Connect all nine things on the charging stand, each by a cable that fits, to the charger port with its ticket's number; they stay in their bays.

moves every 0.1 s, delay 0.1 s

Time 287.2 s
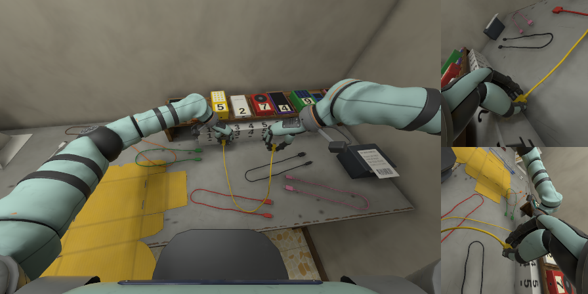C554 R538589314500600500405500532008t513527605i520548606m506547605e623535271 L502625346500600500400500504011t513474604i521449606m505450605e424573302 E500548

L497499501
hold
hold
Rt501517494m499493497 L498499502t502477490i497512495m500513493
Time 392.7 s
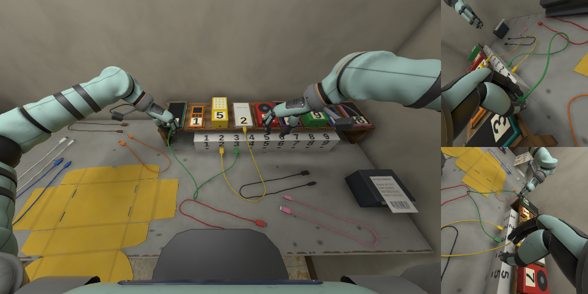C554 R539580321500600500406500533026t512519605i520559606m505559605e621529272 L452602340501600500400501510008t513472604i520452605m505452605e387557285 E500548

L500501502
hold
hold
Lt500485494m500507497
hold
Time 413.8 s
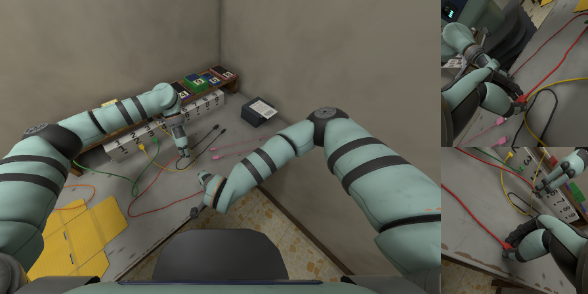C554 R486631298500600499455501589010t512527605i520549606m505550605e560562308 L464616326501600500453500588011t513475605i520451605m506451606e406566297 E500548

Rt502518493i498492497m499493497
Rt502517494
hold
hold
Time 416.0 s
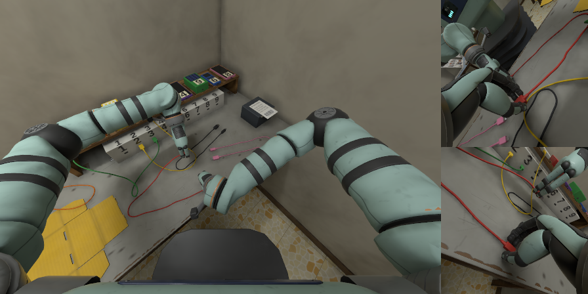C554 R486631297500600499455501589018t512523604i520554605m505554605e560562308 L464616326501600500453500588011t513475605i520451605m506451606e406566297 E500548

Rt500497501i500502500m500503501
R500499498t499494502i500503501
Rt499493502i501503501m500504502
Rt500497501
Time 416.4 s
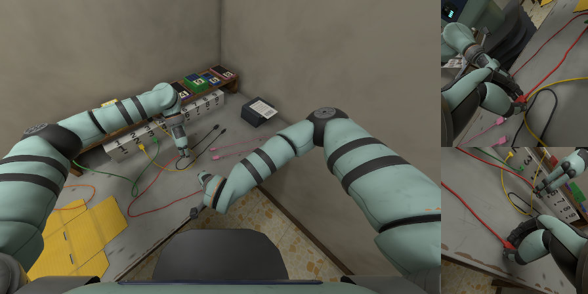C554 R486631297500600499455501589015t513526604i520554605m505554605e560563308 L464616326501600500453500588011t513475605i520451605m506451606e406566297 E500548

Rm501500500
Rt500499500
hold
R500500499t500505500i500495500m500495500
Rm499495500
R501500499t500506500i500495500m499495500
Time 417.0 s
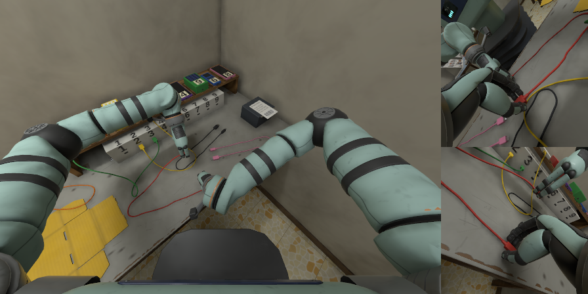C554 R486631297500600499455501589016t512524605i520553605m506553605e560563308 L464616326501600500453500588011t513475605i520451605m506451606e406566297 E500548

Rt500507500i500495500m500495500
Rt500507499i500495500m500495500
Rt500505498i499498499m500499499
Rt501512496i499496498m499497498
Rt502518493i498494497m499494496
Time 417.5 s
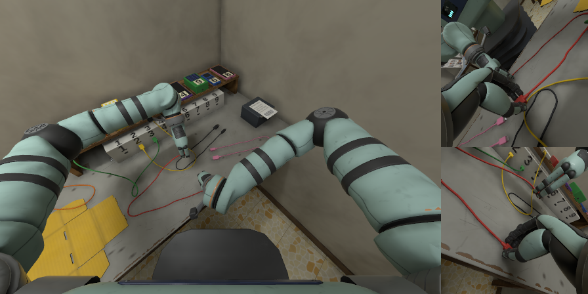C554 R486631297500600499455501589010t512526606i521549606m506548606e560562308 L464616326501600500453500588011t513475605i520451605m506451606e406566297 E500548

Rt502519493i498493497m499493496
Ri498492497
Rt502517494m500493497
hold
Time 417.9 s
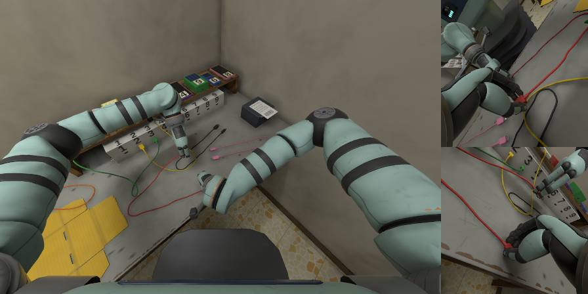C554 R486631297500600499455501589008t513528604i520549605m505548605e560563308 L464616326501600500453500588011t513475605i520451605m506451606e406566297 E500548

hold
hold
R501489499501500500500 L501488498500496501500
R502476500 L502476498501492501500
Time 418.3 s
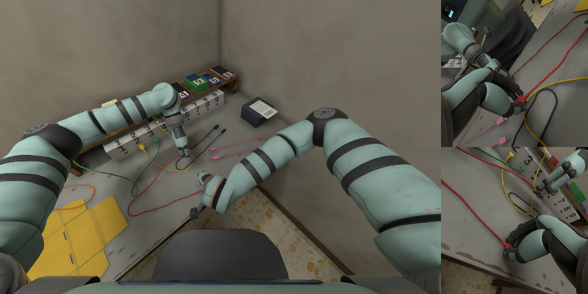C554 R486631297500600499455501589008t513528604i520549605m505549605e560563308 L464616326501600500453500588011t513475605i520451605m506451606e406566297 E500548

R504465501501497500500 L503469499501488501500
R507459502501495500500 L505466498500485500500
R510457505500493500500e522462501 L505465498499484500500
R512458507500490500500 L505465498499483500500
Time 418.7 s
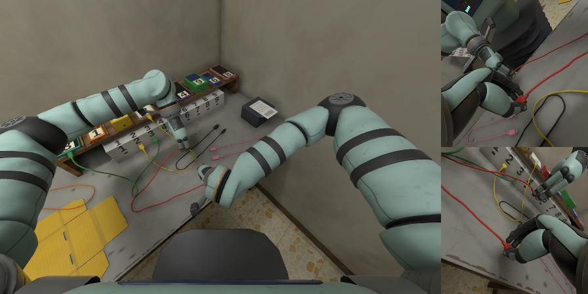C554 R488618298500600501452499588008t513528604i520549605m505549605e564552309 L466604326499600501439499579011t513475605i520451605m506451606e402559296 E500548

R514458508500489500500 L505466498500483500500
R514458508500489500500 L505466499500484500500
R514459507500489500500 L505467498500484499500
R514459507499489500500 L506469498500483499500
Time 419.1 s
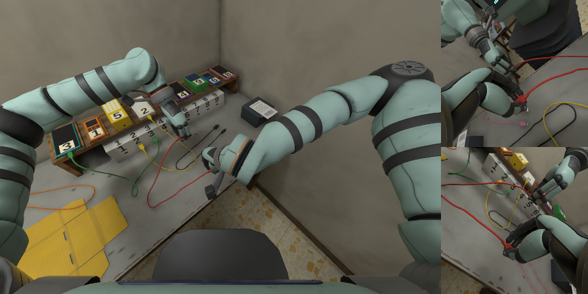C554 R494597302500600501437499577008t513528604i520549605m505549605e580534305 L468587325499600500418499558011t513475605i520451605m506451606e396549293 E500548

R515459509499489500500 L506473498500483500500
R518461511500488500500 L507477498500484500500
R523467514500488500500 L508481498500484500500
R529473517500487500500t501516494 L509484498500484500500
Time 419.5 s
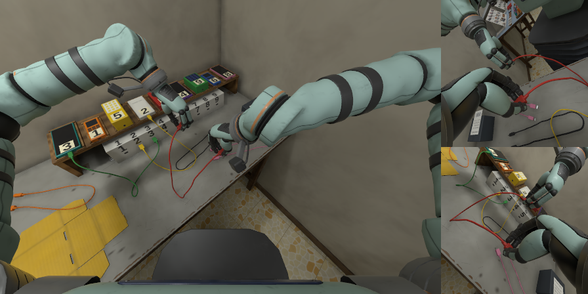C554 R500582306499600500425499566008t513528604i520549605m505549605e591526299 L470577325499600500407499538011t513475605i520451605m506451606e394544292 E500548

R533480520500487500500 L510486497500484499500
R535486522500487500500 L510488497500483499500
R535487522500487499500 L509489498500483500500
R534488521500487499500 L509489497500484500500e500487498
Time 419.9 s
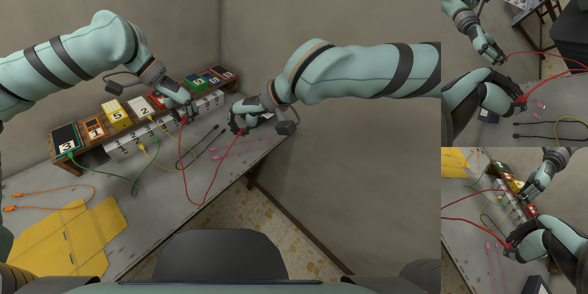C554 R514573316499600500414499550008t512529604i520549605m505549605e607526288 L474572325499600500401499513011t513475605i520451605m506451606e392540290 E500548

R529490517500489500500 L508491497500487499500e500488498
R522492513500492500500 L505493498500490499500
R512495507 L503495498500494500500
R503498501501499499500
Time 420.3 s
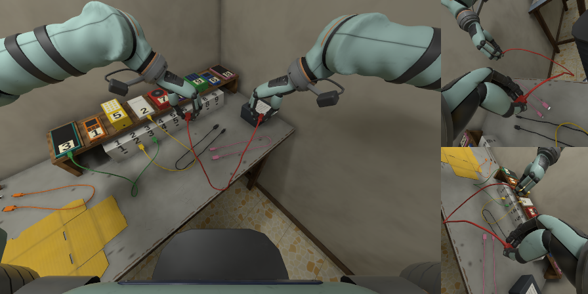C554 R527568324499600500407499536008t512529604i520549605m505549605e613529282 L477568324500600500400500492011t513475605i520451605m506451606e391535289 E500548

R499499499
L499499499
hold
hold
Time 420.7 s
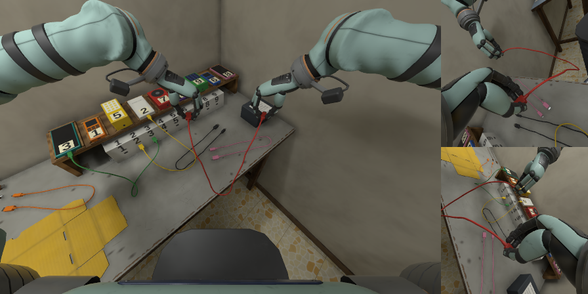C554 R528568324499600500406499535008t512529604i520549605m505549605e614529282 L478568324499600500401499490011t513475605i520451605m506451606e392534289 E500548

hold
hold
hold
hold
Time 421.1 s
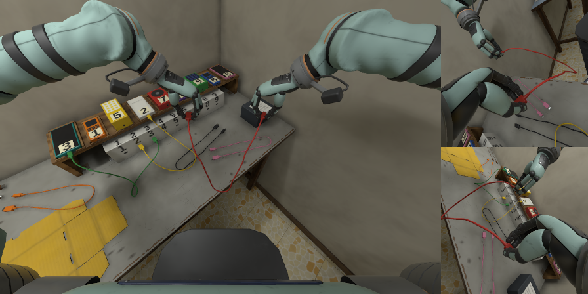C554 R527568324499600500406499535008t512529604i520549605m505549605e613529282 L478568324499600500400499490011t513475605i520451605m506451606e392534289 E500548

hold
hold
hold
hold
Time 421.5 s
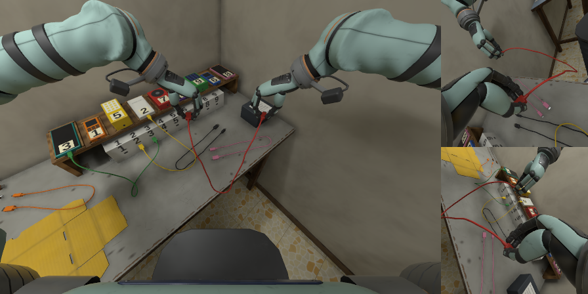C554 R527568324499600500406499535008t512529604i520549605m505549605e614529282 L478568324499600500400499490011t513475605i520451605m506451606e392534289 E500548

B501500504
B504501514
B508502526
B512502538
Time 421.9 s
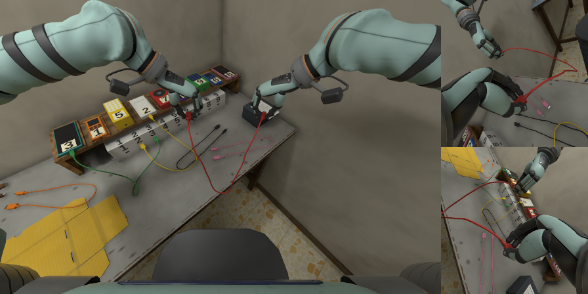C554 R527568325499600501406499535008t512529604i520549605m505549605e613529283 L478567324499600500400499490011t513475605i520451605m506451606e391534290 E500548

B516503549
B519504558
B521504565
R498498498t501515495m500492496 Lt502478492m498513493 B522505570
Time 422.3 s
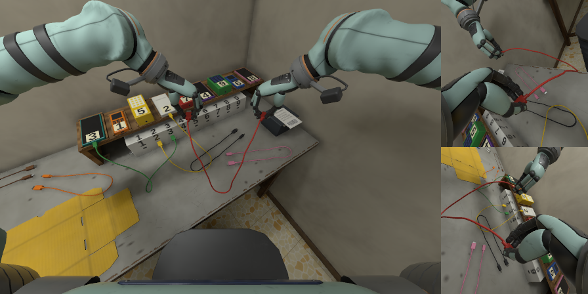C554 R527568325499600500406499535008t512529604i520549605m505549605e613529282 L478568324499600500400499490011t513475605i520451605m506451606e391534289 E500548

B523505573
B523505574
Lm501510495 B523505573
B522505569
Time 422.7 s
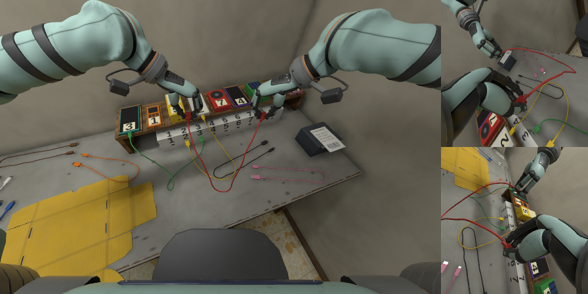C554 R527568324499600500406499535008t512528604i520549605m506549605e613529282 L478568324499600500400499490011t513475605i520451605m503452605e391534289 E500548

B520505564
B517504556
B515503547
B511502536
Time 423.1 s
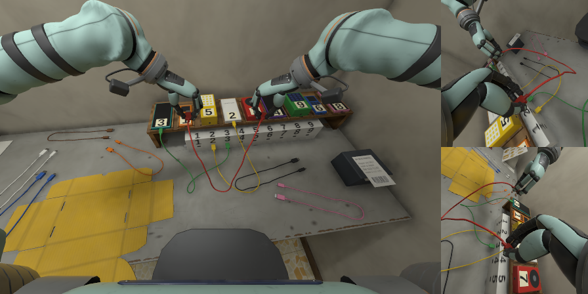C554 R527568324500600500406499535008t512528604i520549605m506549605e613528284 L478568323500600500400500490011t513475605i520451605m504451605e391534287 E500548

B507501524
B504500511
hold
hold
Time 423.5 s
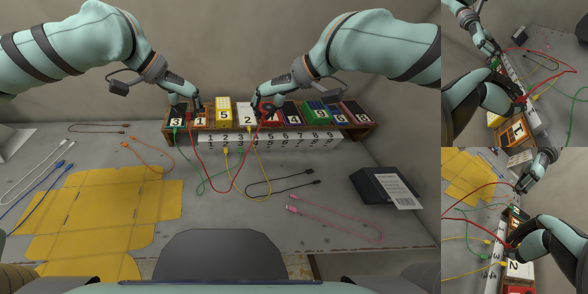C554 R527568324500600500406499535008t512528604i520549605m506549605e614528281 L478568324500600500400500490011t513475605i520451605m504451605e392534288 E500548

hold
hold
hold
R507504496500499500500 L504511496t501478492m500511495
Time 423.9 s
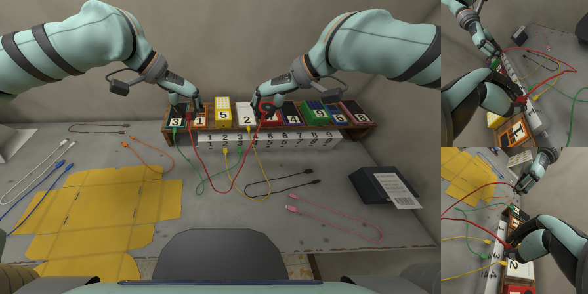C554 R527568324499600500406499535008t512528604i520549605m506549605e613529282 L478568324499600500400499490011t513475605i520451605m504451605e392534289 E500548

R515509492500498499500 L509525493500501499500
R522513489500496499500 L513535490500502499500
R526516487500496500500 L514542488500502500500
R528518486499496500500 L515545487500502500500
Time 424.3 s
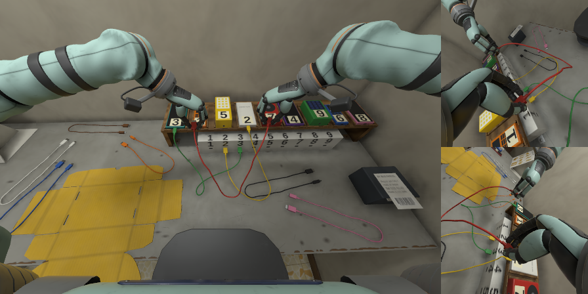C554 R533572322500600501405500531008t512528604i520549605m506549605e618531277 L481578322500600500400500491011t512475605i520451605m504451605e393540290 E500548

R528518487499495499500 L515546488501502500500
R527518487500495499500 L514547489501502500500
R526518487500496500500 L513545490500502500500
R522515489499497500500 L510538491
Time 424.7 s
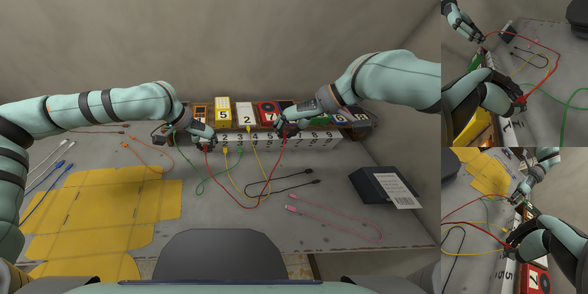C554 R547582316500600500403500524008t512528604i520549605m506549605e626533263 L489602316500600500400500495011t512475605i520451605m504451605e397556294 E500548

R516510492500497500500 L506529493
R508505495 L502516496
R502500497
R499498499499500499500
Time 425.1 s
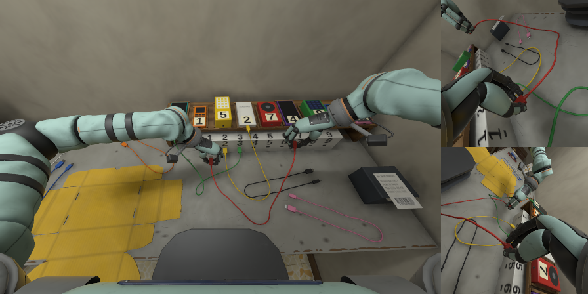C554 R553586313499600501402499521008t512528604i520549605m506549605e628534259 L491613314500600500400500496011t512475605i520451605m504451605e399561294 E500548

R499498499
hold
hold
hold
L499498499
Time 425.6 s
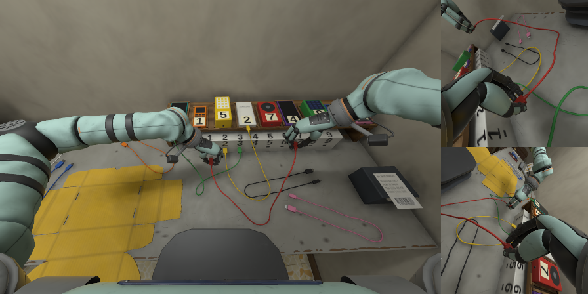C554 R554586313500600500402500521008t512528604i520549605m506549605e628533260 L491613314500600500400500496011t512475605i520451605m504451605e399561294 E500548

R498498500 L498498500
hold
L499499499
hold
hold
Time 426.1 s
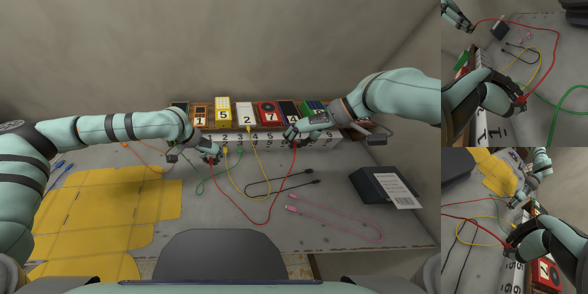C554 R553586313500600500402500521008t512528604i520549605m506549605e628534260 L491613315500600500400500496011t512475605i520451605m504451605e399561294 E500548

L499503505500502499500
Rt502516495i499492497m498491496 L497508512500505499500t500478492i498511495
L496512518500506500500
L496514522501507500500
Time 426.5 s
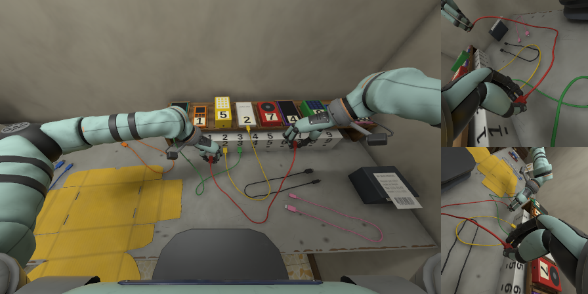C554 R553586313500600500402500521008t512528605i520549605m505548605e628534260 L490616319500600500400500501011t511475605i520451605m504451605e399563294 E500548

Rm500493497 L497513520501506500500
Rt501511496i499495498m501496498 L498511516500504500500
L498507512t503478492i498510496
Rt500510497 L498504508501501500500
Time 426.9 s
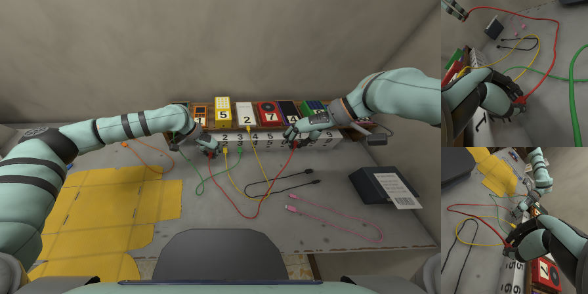C554 R553586313500600500402500521007t513529605i521549605m505548605e628534260 L489622327501600499400501509011t510475605i520452605m504451606e403567295 E500548

L498503505
L499502504
hold
hold
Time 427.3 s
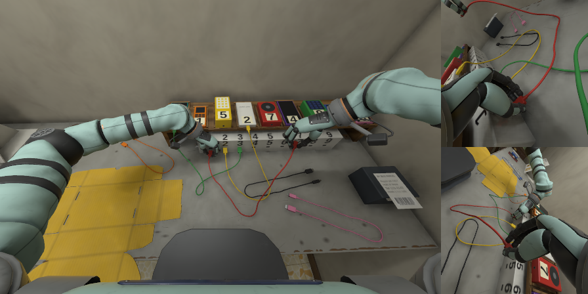C554 R553586313500600500402500521007t513529605i521549605m505548605e628534260 L489623330500600500400500509011t510475605i520452605m504451605e405569296 E500548

hold
L499498499
hold
L498498501t504477492
L498498503
L499499502
L498499501
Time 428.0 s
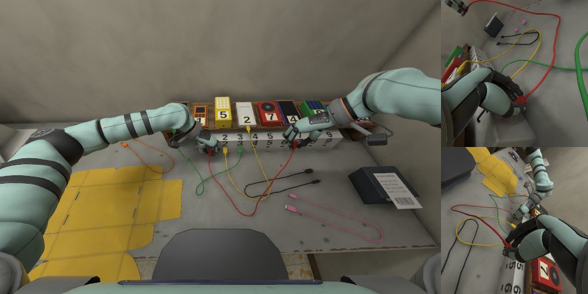C554 R553586313500600500402500521007t513529605i521549605m505548605e628534260 L488623331500600500400500509011t511475605i520451605m504451605e405569296 E500548

hold
Rt499510497m500495498 L497499501
hold
hold
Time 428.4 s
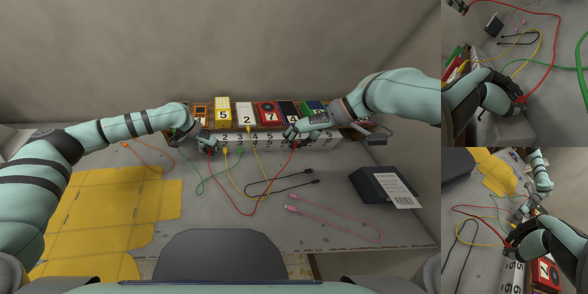C554 R553586313500600500402500521007t513529605i521549605m505548605e627534260 L488623331500600500400500509011t511475605i520451605m504451605e405569296 E500548

L499499501t503474490i498512495m500513493
L499500503t504472489i497513495m500514493
L498500504500501500500i497513494m501514492
L498500505i497514494
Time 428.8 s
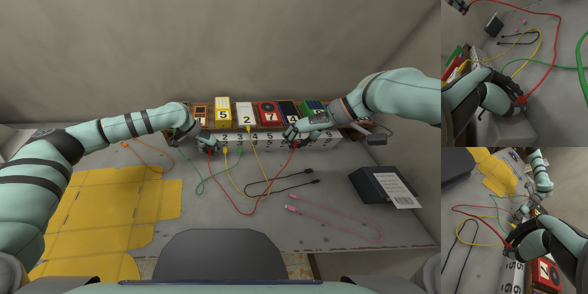C554 R553586313500600500402500521007t513529605i521549605m505548605e628534261 L488623332501600500400501509011t512475605i520451605m503451605e405569297 E500548

R499499500 Lt502472488i498515493m500515492
hold
hold
L499499503501495500500t501467485i496516493m495517491
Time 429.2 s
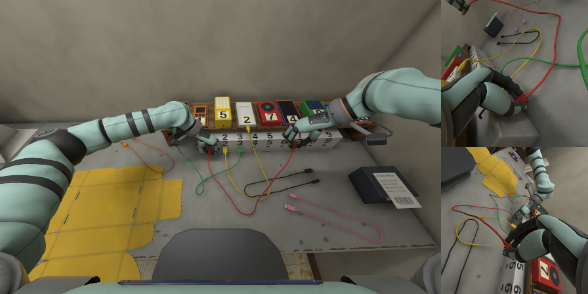C554 R553586314500600500402500521007t513529605i521549605m505548605e627534261 L488624333501600500401501510011t514475605i520451605m509451605e406569297 E500548

L500499504500490500500t502462480i496518491m495520488
L499499505500490500500t503461479i497519490
L498499507501492500500i498521489
L497499508t502463480
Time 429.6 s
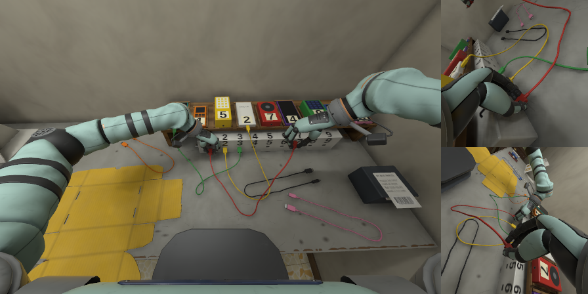C554 R553586314500600500402500521007t513529605i521549605m505548605e627534261 L489623334501600499400501500010t514474605i518451605m506451605e405569297 E500548

L496500508
L495500506i496520490
hold
L497500506500499501500t504461477i496519491m498520489
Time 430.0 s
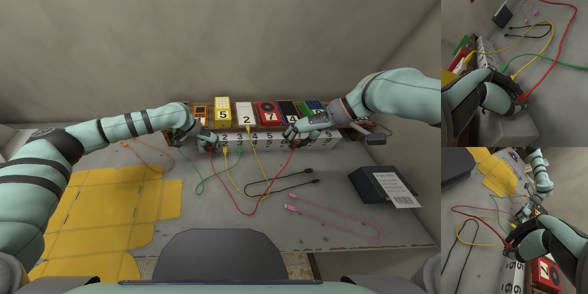C554 R553586314500600500402500521007t513529605i521549605m505548605e627534261 L488623335501600500400501497010t515474605i521451605m506451605e405569297 E500548

L499500506
hold
hold
hold
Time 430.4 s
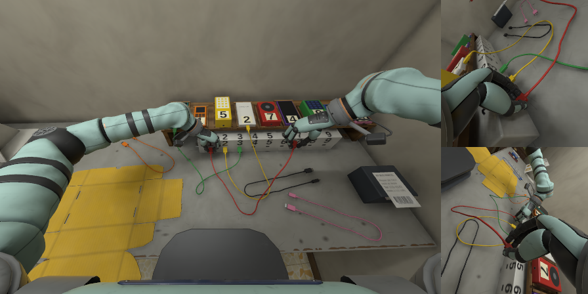C554 R553586314500600500402500521007t513529605i521549605m505548605e628534262 L489623336500600500400500497010t516473605i518450605m505450605e406569298 E500548

L498500504
Rt498510497 L498499501
L499499499
L499500499
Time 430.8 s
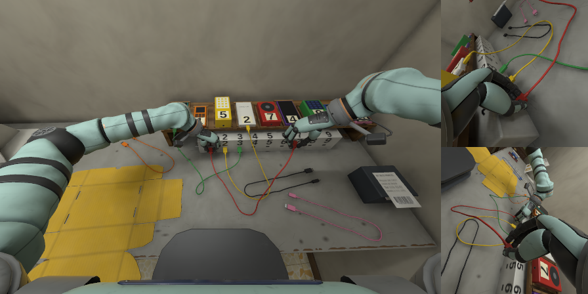C554 R553586314500600500402500521007t513528605i521549605m505548605e627534261 L489623335500600500400500497010t515473605i518450605m505450605e405569297 E500548

L499499499
L498499499
hold
hold
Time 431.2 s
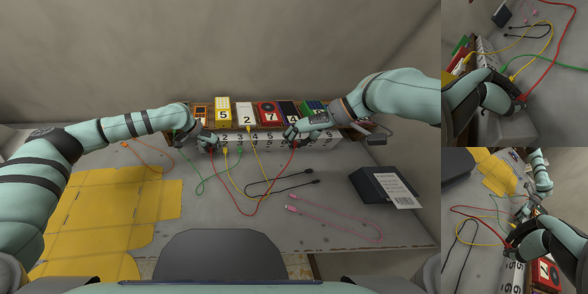C554 R553586313500600500402500521007t512528605i521548605m505548605e627534260 L489623334500600500400500497010t515473605i517450605m504450605e405568297 E500548

Lt503470486i499516494m500516492
Lt501489497i500506499m500506498
Lt500501500i500499500m501500500
Lm502499500
Lt500501499i500498499m500498499
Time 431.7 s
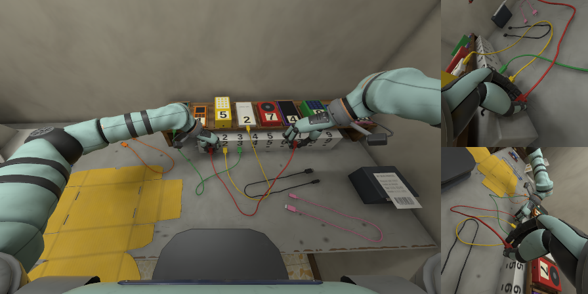C554 R553586313500600500402500521007t512528605i521548605m505548605e627534260 L489623334500600500400500497013t514474605i517449606m504449606e405568297 E500548

Lt500502499i500498499m500498499
Lt500505500i500494500m500495500
Rt500511497 Lt499507500i501491500m500491499
Lt499505500i502494500m501491499
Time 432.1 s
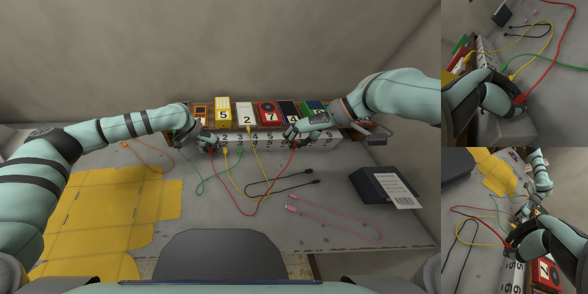C554 R553586313500600500402500521007t512528605i521548605m505548605e628534260 L489623334500600500400500496021t514478604i517444605m504445606e405568296 E500548

Lt499502500i502498500m501493499
Lm501498500
Lm500502500
hold
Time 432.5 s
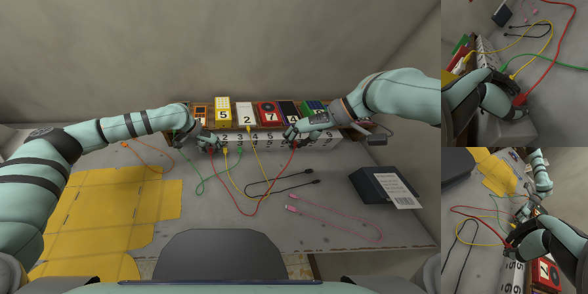C554 R553586313500600500402500521007t512529605i521548605m505549605e628534260 L489623334500600500400500496030t513481604i519440605m505438605e405568296 E500548

hold
Lm500501501
hold
R497499499 L500497498
R487499500500499500500 L499488493
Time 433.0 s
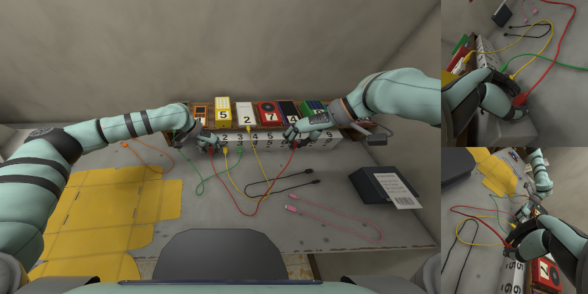C554 R553586313500600500402500521007t512529605i521548605m505549605e628534260 L489623333500600500400500496029t513481604i519440605m505440606e405568296 E500548

R475499502500497500500 L498477488
R463500504501496500500 L495467484
R455500506501495500500e479508540 L491461481500499499500e484472496
R452500506500495500500t501512496m499494497 L485459482500498499500e480470492
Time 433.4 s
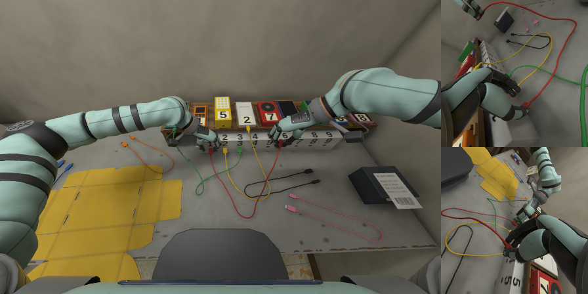C554 R538587315500600500401500515007t512529605i521548605m505549605e621537274 L487610327500600501400500495029t513481604i519440605m505440606e399559295 E500548

R451500506500495500500t501513495i498494498m499493496 L480460484499497500500e478473488
R451500506501495500500t501515495i498493498m500492496 L476461484499497500500
R452500506501495501500 L473463484499496500500
R452500506501495501500 L469468485499495500500
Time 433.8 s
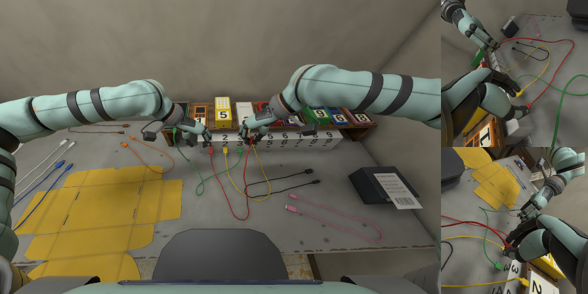C554 R519587318501600500400501508007t513529605i520548605m505548605e611539287 L479595321500600501400501491029t513481604i519440605m505440606e391550290 E500548

R452501506500496500500 L464474485499494500500
R452501506500496500500 L460480486499492500500
R452501506501495501500 L457484486499491501500
R453503506501496501500 L456486486499491501500
